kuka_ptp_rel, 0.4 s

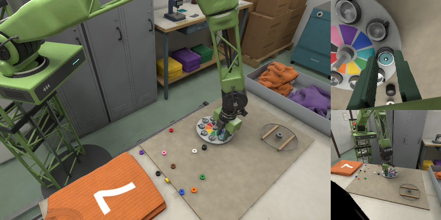R joints -4 63 98 -1 19 -44, 887 58 36, 0 -1 -100, 76 -65 0, 26. Torso joints 849. Base. Camera 779 -555 741, -18 71 -68, 97 24 -1

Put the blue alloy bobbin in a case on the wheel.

PTP_REL {A1 0.98, A2 -2.02, A3 1.81, A4 0.02, A5 0.20, A6 -1.01}
GRIP(33.5)
